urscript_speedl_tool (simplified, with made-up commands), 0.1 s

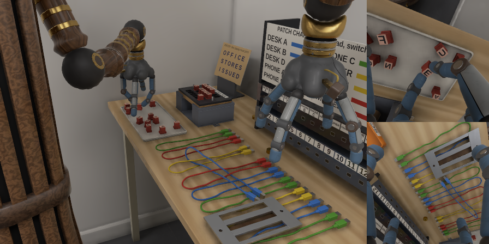R 259 333 647, 0 100 0, -69 0 73, 195, tips 0 -110 179, 109 0 179, 0 109 179, -109 0 179. L -179 498 1272, 0 100 0, -100 0 2, 15, tips 0 17 179, 137 0 165, 0 -17 179, -139 0 164. Camera 550, 0 42 91, 100 0 0

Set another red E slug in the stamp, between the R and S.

right: speedl(in_tool([0.000, 0.000, 0.000, 0.00, 0.00, 0.00]), a=5)
right: rq_move(0)
right: set_thumb([0.000, 0.000, 0.000])
right: set_index([0.000, 0.000, 0.000])
right: set_middle([0.000, 0.000, 0.000])
right: set_ring([0.000, 0.000, 0.000])
left: speedl(in_tool([-0.018, -0.146, -0.176, 0.00, -0.01, -0.24]), a=5)
left: rq_move(254)
left: set_thumb([0.000, 0.000, 0.000])
left: set_index([0.000, 0.000, 0.000])
left: set_middle([0.000, 0.000, 0.000])
left: set_ring([0.000, 0.000, 0.000])
